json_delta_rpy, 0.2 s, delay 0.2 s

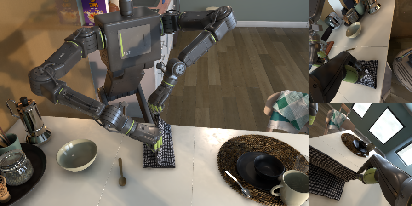R 559 -132 115, 13 21 -97, 52 82 25, 0, tips 14 39 125, 16 53 126, 6 45 62, -10 43 56, -22 42 51. L 355 -20 115, -1 7 -100, -14 99 7, 0, tips 17 -38 123, 16 -56 124, 7 -45 63, -10 -43 56, -22 -42 51. Camera 1182 -426 814, -74 35 -58, 45 89 -4

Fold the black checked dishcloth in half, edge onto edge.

{"right": {"position": {"x": 1.4, "y": 0.9, "z": 0.7}}, "left": {"position": {"x": 0.6, "y": 1.6, "z": -0.8}}}
